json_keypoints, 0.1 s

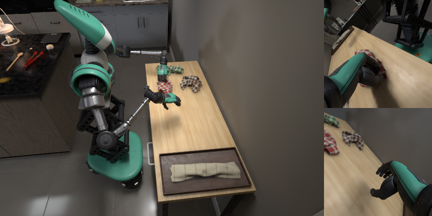R 462 -171 1000, 23 11 -97, 88 41 26, 50, tips 15 14 124, 21 79 125, 4 79 125, -13 80 122, -28 82 109. L 437 263 876, 0 -1 -100, 31 95 -1, 8, tips 15 -32 125, 21 -57 126, 4 -53 126, -13 -53 122, -28 -60 109. Base. Camera 301 -1056 1863, 8 71 -70, 99 -11 0
{"right": {"points": [434.5, -184.6, 1116.1, 431.9, -185.3, 991.1, 492.9, -156.8, 1009.2], "thumb": [15.3, 14.2, 124.1], "index": [20.8, 78.9, 125.4], "middle": [4.1, 79.0, 125.2], "ring": [-12.5, 80.2, 121.5], "little": [-27.5, 82.0, 109.2]}, "left": {"points": [437.2, 264.1, 995.8, 441.0, 276.6, 875.7, 432.3, 250.1, 875.9], "thumb": [14.6, -32.4, 124.6], "index": [21.0, -57.4, 125.9], "middle": [4.0, -53.3, 125.6], "ring": [-12.7, -52.6, 121.6], "little": [-28.1, -59.9, 109.0]}, "base": [0.0, 0.0, 0.000]}

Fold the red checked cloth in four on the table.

{"right": {"points": [435.1, -184.1, 1115.8, 432.4, -184.9, 990.8, 493.5, -156.4, 1008.8], "thumb": [15.4, 13.9, 124.1], "index": [20.7, 79.1, 125.4], "middle": [4.1, 79.5, 125.2], "ring": [-12.5, 80.8, 121.5], "little": [-27.4, 82.5, 109.2]}, "left": {"points": [437.5, 263.9, 992.5, 439.8, 272.9, 872.4, 433.6, 253.9, 872.6], "thumb": [14.6, -38.4, 124.6], "index": [21.0, -55.3, 125.9], "middle": [4.0, -47.3, 125.6], "ring": [-12.7, -47.6, 121.6], "little": [-27.1, -54.9, 109.0]}, "base": [0.0, 0.1, 0.000]}
